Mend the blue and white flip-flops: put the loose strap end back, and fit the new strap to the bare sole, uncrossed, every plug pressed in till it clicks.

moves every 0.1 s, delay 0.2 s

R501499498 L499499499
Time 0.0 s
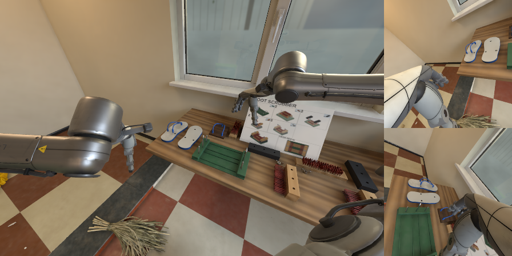C535 R556573375500600500463500593104t509490633i525612635m507613635r489613631e633524293 L448587333500600500537500407104t509510633i525388635m506387635r489387631e372535279 E478535

hold
Lr499511501
Lr499545493
Li501500500r500563468
Lr501553444
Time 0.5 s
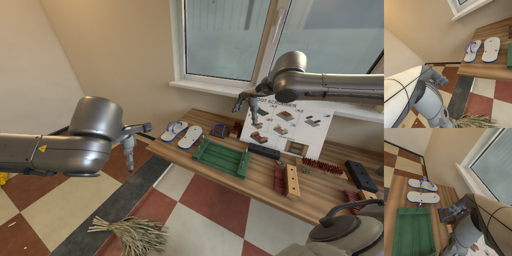C535 R556573375500600500463500593104t509490633i525612635m507613635r489613631e634524293 L448587333500600500537500407104t509510633i525388635m506387635r487419629e372535279 E478535

Lr502524450
hold
hold
hold
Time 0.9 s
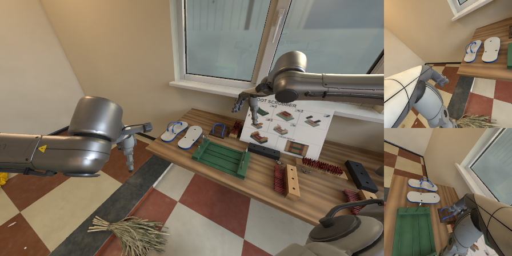C535 R556573375500600500463500593104t509490633i525612635m507613635r489613631e634524293 L448587333500600500537500407104t509510633i526388635m506387635r489457574e372535279 E478535

B501500497
B504499490
B507497479
B511495468
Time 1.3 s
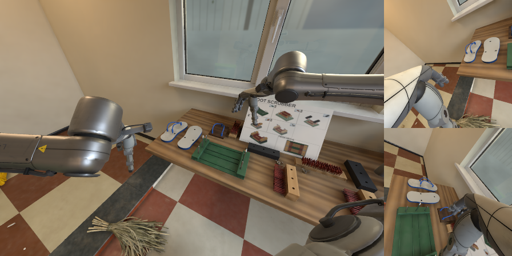C535 R556573376500600500463500593104t509490633i525612635m507613635r489613631e634524294 L448586333500600500537500407104t509510633i526388635m506387635r489457572e373535280 E478535

B515493459
R501499498 B518492450
B520491442
L500499498 B522490435
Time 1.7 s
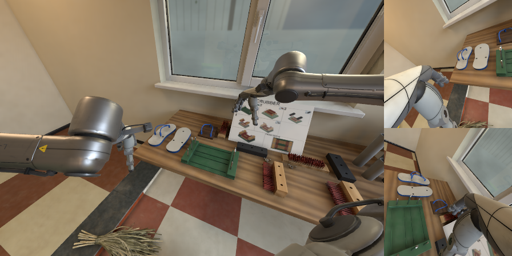C535 R556573376500600500463500593104t509490633i525612635m507613635r489613631e634524293 L448587333500600500537500407104t509510633i526388635m506387635r489457572e373535279 E478535

B524489429
B526488424
B527487421
B528487419
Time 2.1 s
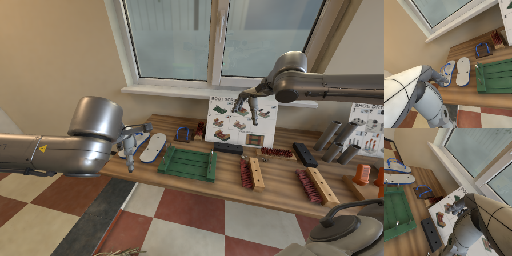C535 R556573375500600500463500593104t509490633i525612635m507613635r489613631e634524293 L448587333500600500537500407104t509510633i526388635m506387635r489457572e373535279 E478535

B528487419
L500499498 B527487421
R501499497 B526487424
B525488427
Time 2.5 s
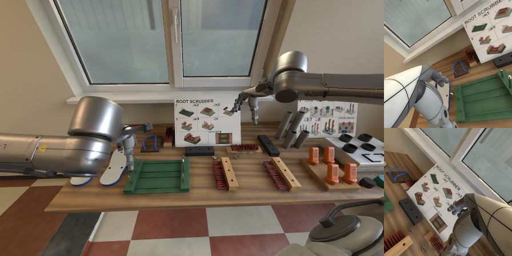C535 R556573375500600500463500593104t509490633i525612635m507613635r489613631e631524295 L448587332500600500537500407104t509510633i526388635m506387635r489457572e371534274 E478535

B523490433
B520491440
B518492449
B515493457
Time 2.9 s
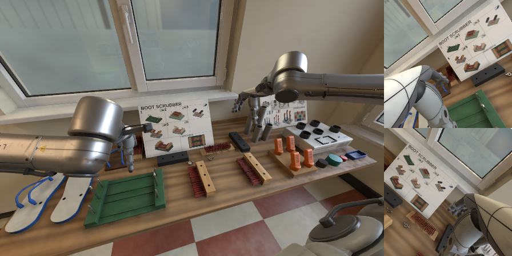C535 R556573375500600500463500593104t509490633i525612635m507613635r489613631e633524293 L448587332500600500537500407104t509510633i526388635m506387635r489457572e372534279 E478535

B512495467
B508497477
B504499487
hold
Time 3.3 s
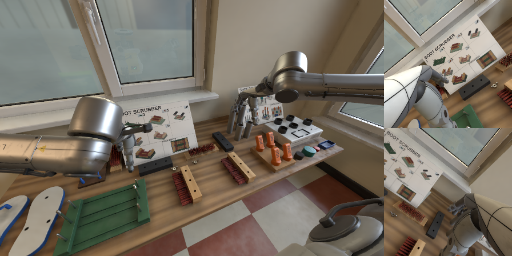C535 R556573375500600500463500593104t509490633i525612635m507613635r489613631e633524293 L448587332500600500537500407104t509510633i526388635m506387635r489457572e372534278 E478535

hold
hold
hold
E502500
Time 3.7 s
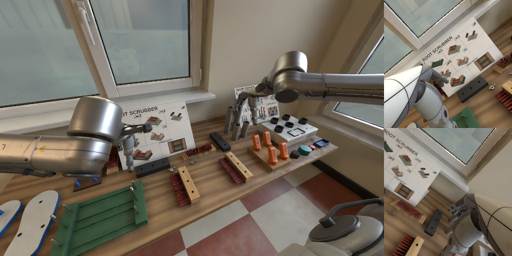C535 R556573375500600500463500593104t509490633i525612635m507613635r489613631e634524294 L448587332500600500537500407104t509510633i526388635m506387635r489457572e372535279 E478535

E517502
E546505
E581508
E611511
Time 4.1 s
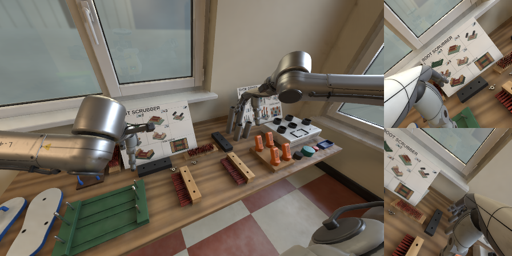C536 R565573371500600500469500595104t509490633i525612635m507613635r489613631e638524285 L455586336500600500531500405104t509510633i526388635m506387635r489457572e376534287 E482535

E629513
E632514
E620513
E594510
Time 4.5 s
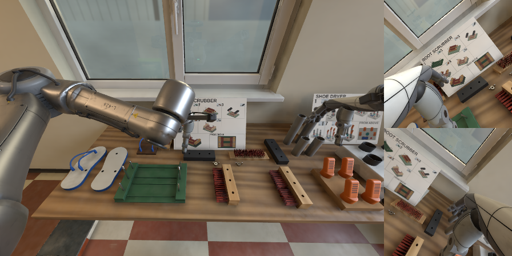C539 R633572313500600500526500597104t509490633i525612635m507613635r489613631e646523201 L521585343500600500474500403104t509510633i526388635m506387635r489457572e428533345 E515538

E558506
hold
hold
hold
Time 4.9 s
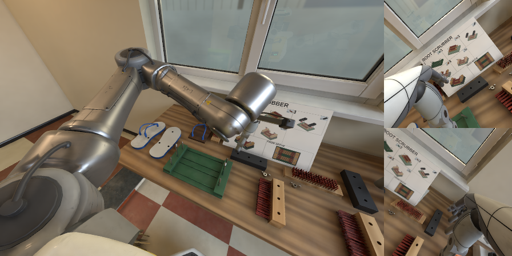C540 R650571277500600500550500587104t509490633i525612635m507613635r489613631e635522165 L549585334500600500450500413104t509510633i526388635m506387635r489457572e460533360 E529540

hold
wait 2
L491499509501504500500t501496501i500502501m500502500
L482500519501509500500t501493501i500506501m500505500
L473501529501513499500t501491500i500509500m500508500
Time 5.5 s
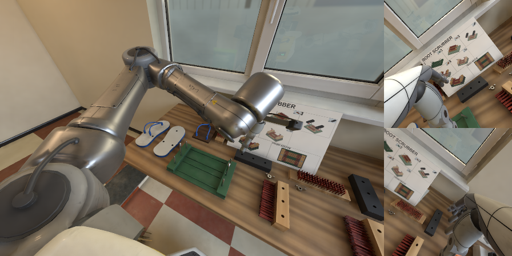C541 R651571275500600500551500586104t509490633i525612635m507613635r489613631e634522163 L550585334500600500449500414104t509510633i526388635m507387635r489457572e459533360 E530540

L467501536501517499500t502490500i500508499m500510500
L464501540502518499500t502490500i500505498m500511500
L464501540502519499500t502490500i500505499m500511500e432502484
L464502538502519499500t502490500i500507500m500511500e437499480
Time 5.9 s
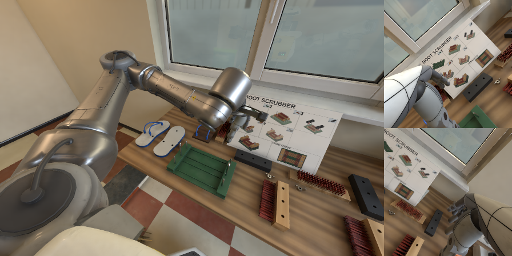C541 R651571275500600500551500586104t509490633i525612635m507613635r489613631e634522163 L537585349500600503429502429081t511497634i526400635m506399635r489457572e433536359 E530540

L464502537502519498500t502489500i500510500m500511500e445497477
L463503535501518498500t502490500i500510500m500511500
L463503532501518499500t502490500i500511500m500511500
L463503530502519499500t501491500i500511500m500511500
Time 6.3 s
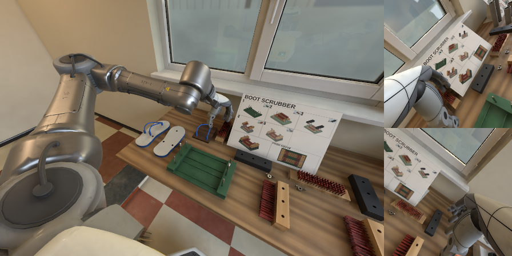C541 R651571275500600500551500586104t509490633i525612635m507613635r489613631e634522163 L524587364502600505414504449059t513485634i526408635m506412635r489457572e409535349 E530540

L463504529502519499500t501491500i500511500m500510500
L461505527502518499500t501492500i500511500
L459505526502518500500t501493500i500510500m500505500
L456507525502518500500t500498500i500504500m500504500
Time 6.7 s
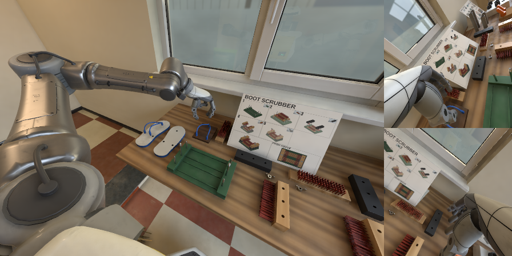C541 R651571275500600500551500586104t509490633i525612635m507613635r489613631e634522163 L508589377505600506403507475034t515474634i526422635m506425635r489457572e396532340 E530540

L453508524502517500500t500498500i500503500
L450509521502518500500t500497499m500502499r500499499
L449510518502519501500t500501500i500501500m500501500
L448512513501519501500t500499500i500501500
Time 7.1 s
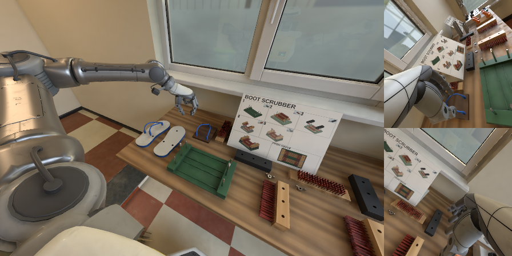C541 R651571275500600500551500586104t509490633i525612635m507613635r489613631e634522163 L486593389509599508400508505023t515469634i526430635m506430635r489457572e390532335 E530540

L448513510501519501500t500494499i499503499m500503499r500500498e496503497
L447513508501519500500t500501500i499500500m501500500r500500501e498503499
L447513507501519501500t500501500i500499500m500499500r500500501
L447515507501519501500
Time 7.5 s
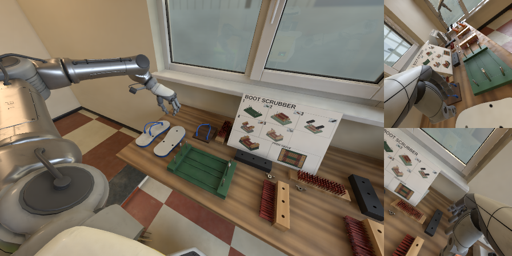C541 R651571275500600500551500586104t509490633i525612635m507613635r489613631e634522163 L467597394511599508405509528018t516466633i525432635m506432635r489456570e387533332 E530540

L449517507501519501500
L456521505501518501500
L465527504501516502500
L475534502500510502500
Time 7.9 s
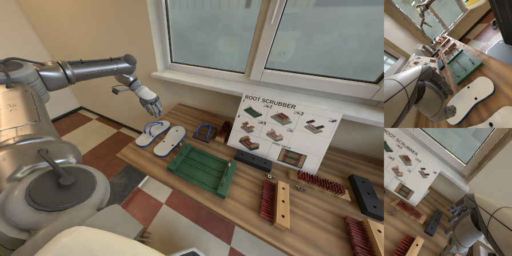C541 R651571275500600500551500586104t509490633i525612635m507613635r489613631e635522163 L445604398515599508416509553022t516468634i525430635m506430635r489456572e387537334 E530540

L485538500
L493533499e506513508
L498524499e505509505
L499511499e503505503
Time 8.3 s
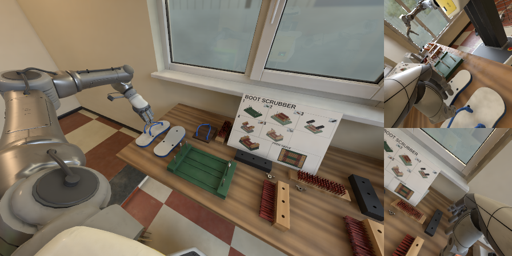C541 R651571275500600500551500586104t509490633i525612635m507613635r489613631e635523163 L436618399515599506423508563022t516468634i525430635m506430635r489456572e389544337 E530540

Le502502502
L500499498
hold
L500500499
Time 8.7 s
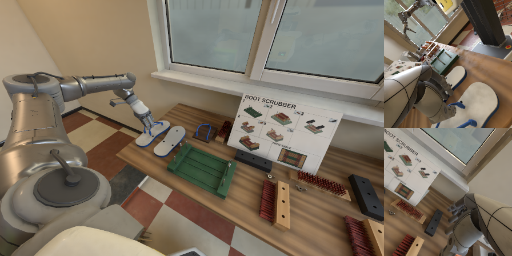C541 R651571275500600500551500586104t509490633i525612635m507613635r489613631e635522163 L436623399514599506423507563022t516468634i525430635m506430635r489456572e390545337 E530540

L502506498
L504512497
L503516498
L501517499501500500500
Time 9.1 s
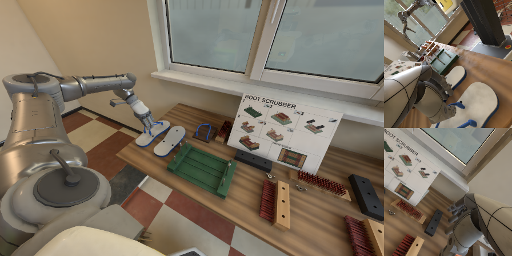C541 R651571275500600500551500586104t509490633i525612635m507613635r489613631e635523163 L436625399514599506423507563022t516468634i525430635m506430635r489456572e390546338 E530540

L500515499
L500512498
L500506499
hold
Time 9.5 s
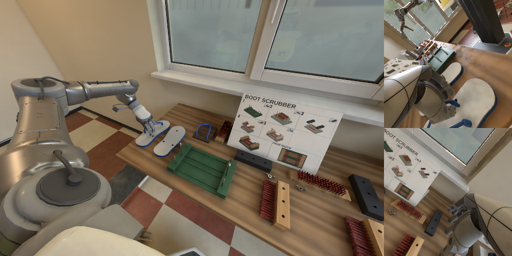C541 R651571275500600500551500586104t509490633i525612635m507613635r489613631e635522163 L437632398514599507423507563022t516468634i525430635m506430635r489456572e391549339 E530540

L500499499
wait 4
L500498498
hold
hold
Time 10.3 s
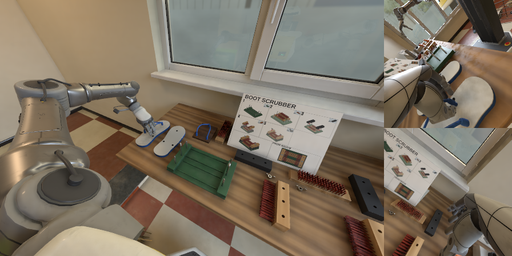C541 R651571275500600500551500586104t509490633i525612635m507613635r489613631e635523163 L437633398514599507423507563022t516468634i525430635m506430635r489456572e391549339 E530540

hold
Lt500498500i500503500m500503500
Lt500497500i500504500m500504500
Li500504500m500504500
Lt500497500i500504500m500504500
Li500504500m500504500
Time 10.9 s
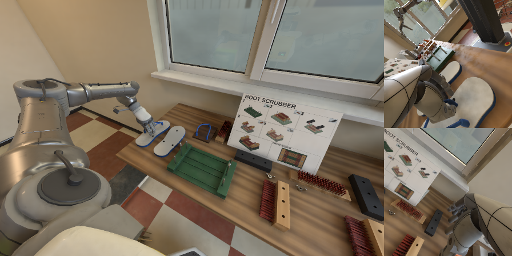C541 R651571275500600500551500586104t509490633i525612635m507613635r489613631e635523163 L437633398514599507423507563017t516466634i525433635m506433635r489456572e391549339 E530540

Lt500497500i500504500m500505500
Lt500497501i500504500m500505500
Li500505500m500505500
Lt500501500i500505500m500505500
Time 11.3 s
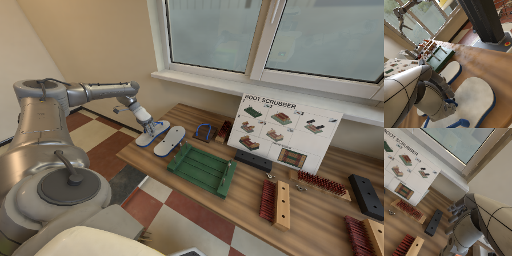C541 R651571275500600500551500586104t509490633i525612635m507613635r489613631e635523163 L437633398514599507423507563009t516463634i526438635m506439635r489456572e391549339 E530540

Li500505500m500499500
Lt501494499i500501500m500502499
Lt502486497i499502498m500504498r500500497
Lt502485496i499503498m500506497
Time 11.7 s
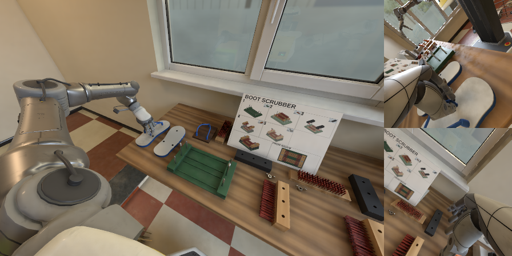C541 R651571275500600500551500586104t509490633i525612635m507613635r489613631e635523163 L437633398514599507423507563006t516465634i526443636m507441636r489456572e391549339 E530540

Lt501488497r500500497
Lt501489497i498506498m499507497r500500497
Lt501490497r500500497
L501498499t501489497r500500497
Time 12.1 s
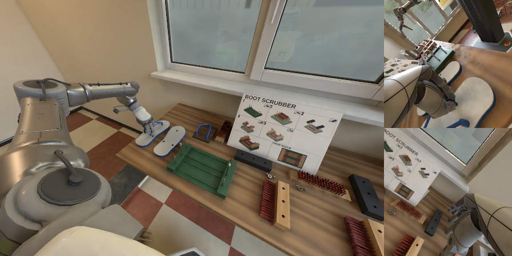C541 R651571275500600500551500586104t509490633i525612635m507613635r489613631e635523163 L437633398514599507423507563003t517460634i526442635m507441636r489456568e391549339 E530540

L502495498500498500500t501489497r500499497
L504494497500495500500t501489497r500499497
L507497495500492500500t501489496r500499497
L508499495500491500500t500489496r500499497
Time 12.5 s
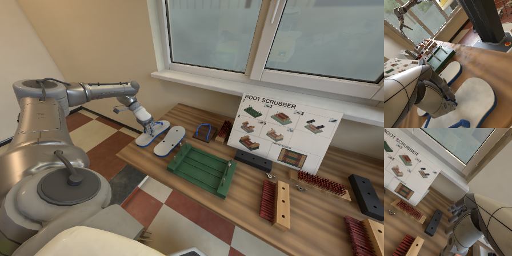C541 R651571275500600500551500586104t509490633i525612635m507613635r489613631e635522163 L437632398514599507421507561003t517461635i525442635m506441636r489456564e390548338 E530540

L507500495500493500500t500488496
L504499496500496500500t500489497r500499498
L501499498500498500500t500489497r500499499
Lt500489497
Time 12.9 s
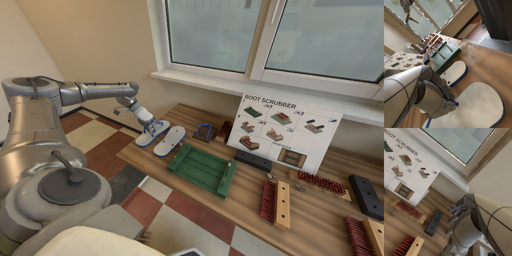C541 R651571275500600500551500586104t509490633i525612635m507613635r489613631e635523163 L441632396513599508415507552003t517461634i525442635m506441636r489454561e388546336 E530540

Lt500489496i499505498
Lt500489496
Lt500489496
L498499500t499489497
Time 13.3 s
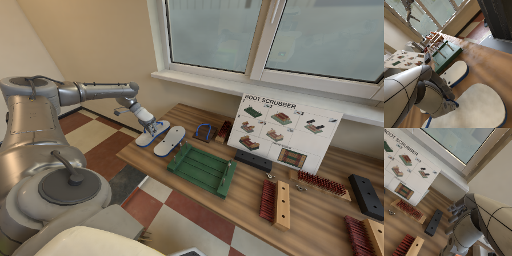C541 R651571275500600500551500586104t509490633i525612635m507613635r489613631e635523163 L441632396513599508414507551003t517461634i525442635m506441636r489453560e388546336 E530540

L498500501t499489497
L500502500t499489497
L501504499t499489496
L501505499t499489496
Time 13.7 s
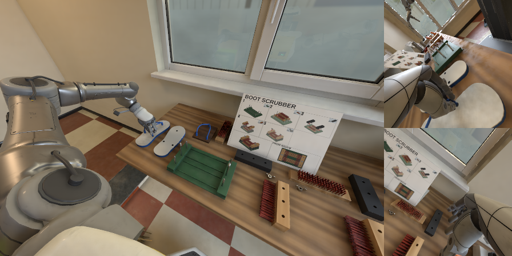C541 R651571275500600500551500586104t509490633i525612635m507613635r489613631e635523163 L440632397513599508414507551003t517461635i525442635m506442636r489453560e388547336 E530540

L501506500t499489496
L500508499t499488497
L500511499t499487496i499506498m500507496e504503503
L500513499t499485495m500508496
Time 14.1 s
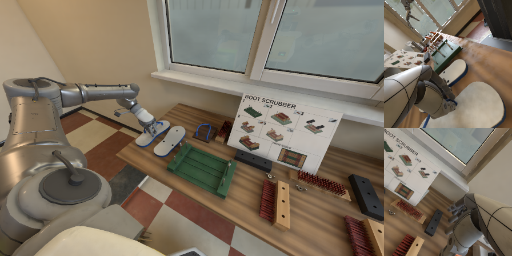C541 R651571275500600500551500586104t509490633i525612635m507613635r489613631e635523164 L441635397513599508414507551002t517461634i525442635m506442635r489453560e388548337 E530540

L500514500t499485494i499507497
L500513500t499485495
Lt501484495
Lt501484495i498506498
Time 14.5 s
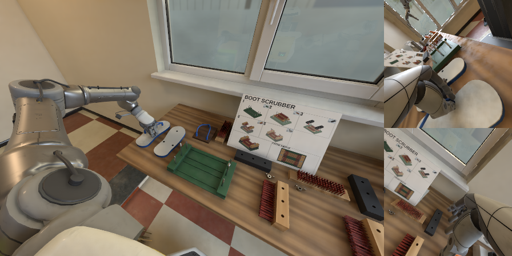C540 R651572275500600500551500586104t509490633i525612635m507613635r489613631e635523164 L441637397513599509414507551001t517460634i526443635m506442635r489453560e389549338 E530540

L500506499t501484495
L500502499t501485495
L500500499t501485495
Lt501485495
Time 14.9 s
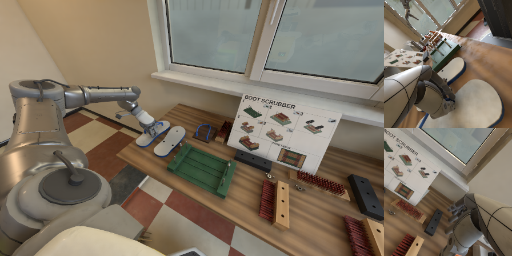C540 R651571275500600500551500586104t509490633i525612635m507613635r489613631e635523164 L440637397512599509414506551001t517460634i526443635m506442635r489453560e389549338 E530540

Lt501485495
Lt501485495
Lt501485495
L500500499t501487496i498505498m500506497r500500501
L500499499t500495498i499498499m501499499r500502505
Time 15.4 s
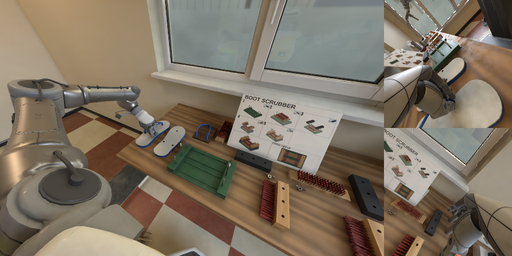C541 R651571275500600500551500586104t509490633i525612635m507613635r489613631e635523163 L440637397513599508414507551002t517460634i526442635m506442635r489453560e389549337 E530540

Lt499505500i500491500m501492500r500503507
Lt499508500i501489500m500490500r500501506
L500493499t498510501i500490501m500490501r500501506
L500482499t499506500i500495500m500495500r500501505
L500469499t500502500i500499500m500499500
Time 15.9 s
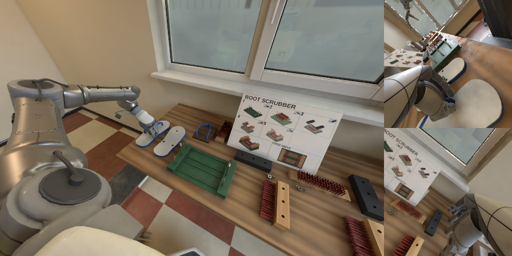C541 R651571275500600500551500586104t509490633i525612635m507613635r489613631e635522163 L440635397513599508414507551022t515468634i526430635m507430636r489456569e389548337 E530540

L500460499i500501500
L500461499
L500469499
L500481499
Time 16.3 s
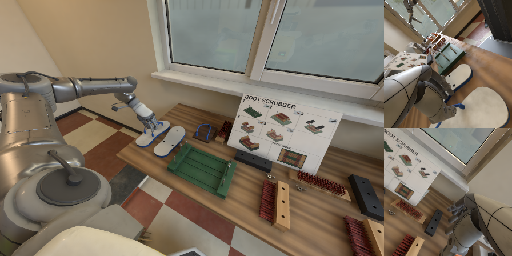C541 R651571275500600500551500586104t509490633i525612635m507613635r489613631e635522163 L440621397512599509414506551022t515469634i526430635m507430635r489457571e386542334 E530540

hold
hold
hold
hold
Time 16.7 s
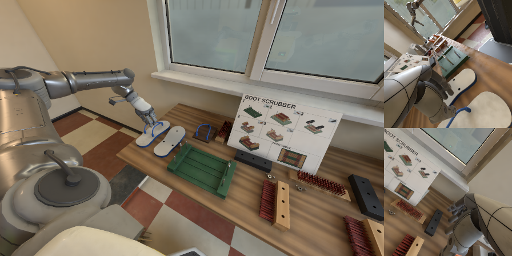C541 R651571275500600500551500586104t509490633i525612635m507613635r489613631e635523163 L441617397513599508414507551022t515469634i526430635m507430635r489457571e386540333 E530540

L511498502500499500500
L524497506499497500500
L536498509499495501500e516503516
L544499511499494501500e520504519
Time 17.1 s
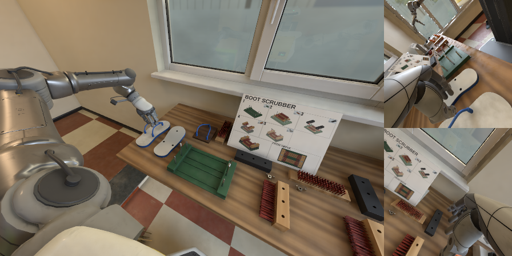C541 R651571275500600500551500586104t509490633i525612635m507613635r489613631e635523163 L445616398512599508413507550022t515469634i526430635m507430635r489457571e387541335 E530540

L549498512499494501500e522508520
L550499512498494501500
L550499512499494501500
L550499513499494501500
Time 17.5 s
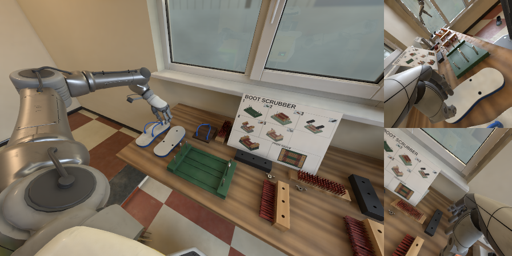C541 R651571275500600500551500586104t509490633i525612635m507613635r489613631e634523163 L465616403510599506409506542022t515469634i526430635m507430635r489457571e397543343 E530540

L550499512499494501500
L551499512499494501500
L550499512499493501500e537506520
L550500513499493500500e540504519
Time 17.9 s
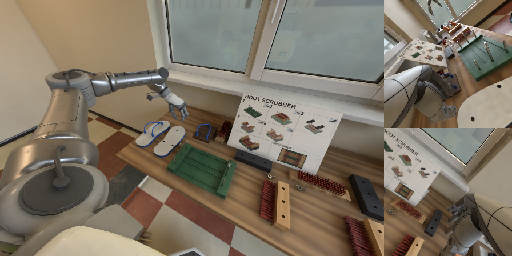C541 R651571275500600500551500586104t509490633i525612635m507613635r489613631e634522163 L487616409507600504406505533022t515469634i526430635m507430635r489457571e410547351 E530540

L550499513499494500500
L550499512499494501500
L548499512499494501500
L546500512499494501500
